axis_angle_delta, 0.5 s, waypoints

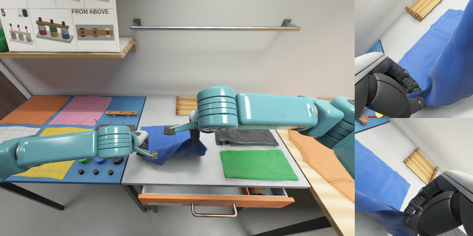R 449 -55 929, -8 0 -100, 100 -2 -8, 0, tips 15 43 122, 20 55 124, 4 55 124. L 452 126 831, -7 0 -100, -100 1 7, 0, tips 16 -42 122, 20 -56 124, 4 -55 124. Base. Head 0 45. Camera 179 0 1293, 71 0 -71, 0 -100 0

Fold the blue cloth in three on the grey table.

right position: 0.0 0.1 0.0; thumb: 0.2 0.8 -0.4; index: 0.0 -0.8 -0.3; middle: 0.0 -0.1 0.0
left position: 0.1 0.0 0.0; gripper: 0.1; thumb: 0.1 -0.9 -0.3; index: 0.0 0.8 -0.3; middle: 0.0 0.2 -0.1
base: 0.0 0.0 0.0
head: 0.1 0.0
